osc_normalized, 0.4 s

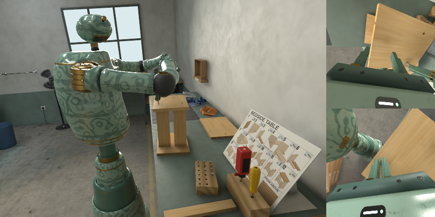R 328 28 1158, -31 30 -90, 70 71 0, 8. L 408 186 1161, 1 -29 -96, -8 -95 29, 60. Base. Camera 284 -994 1443, 7 94 -32, 99 -9 -7

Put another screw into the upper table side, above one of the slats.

[0.001, 0.000, -0.015, 0.000, 0.000, 0.000, 1.00, 0.000, 0.000, 0.000, 0.000, 0.000, 0.000, -0.09, 0.000, 0.000, 0.000]
